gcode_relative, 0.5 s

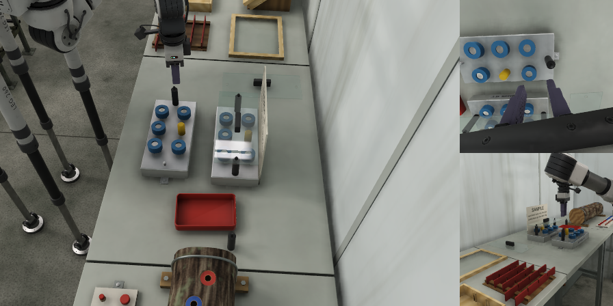R 567 55 191, 0 0 -100, -47 88 0, 34. Base. Camera 988 -749 968, -18 60 -78, 94 34 4

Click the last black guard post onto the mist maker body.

G91 G1 X75.1 Y-88.1 Z-15.7 A0.2 B-0.1 C-1.9 S33.6
